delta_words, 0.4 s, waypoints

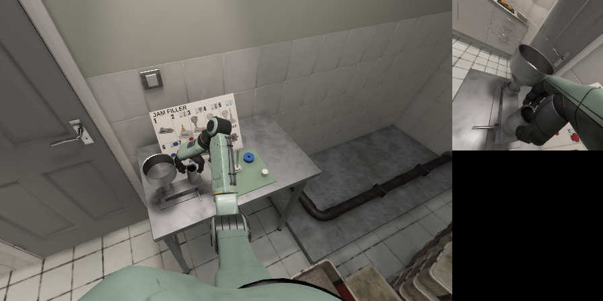R -148 713 535, 0 100 0, -99 0 11, 48, tips 20 23 149, 31 89 150, 8 90 150, -13 49 79. Base. Head 45 48. Camera 853, 0 74 67, 100 0 0

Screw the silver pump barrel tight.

R right 0 cw 13 close 23t500510499i500492500m500494500r500500500 B500500500 E499500
